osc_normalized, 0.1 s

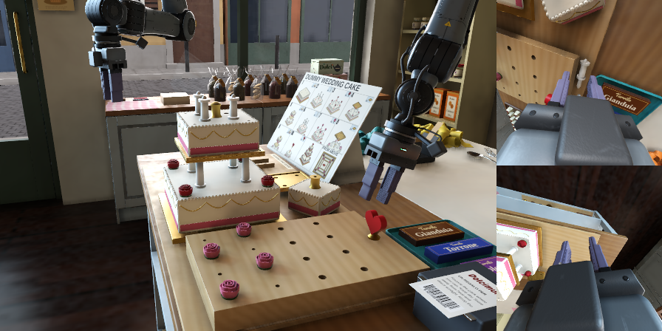R 250 -290 1007, 0 0 -100, -53 -85 0, 37. L 354 381 851, 17 -27 -95, -58 75 -32, 37. Base. Camera 1190 357 1182, -91 -27 -32, -29 96 0

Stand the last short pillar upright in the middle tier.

[0.000, 0.000, 0.000, 0.000, 0.000, 0.000, 0.22, 0.001, 0.014, -0.036, 0.005, -0.009, -0.002, 0.22, 0.000, 0.000, 0.000]
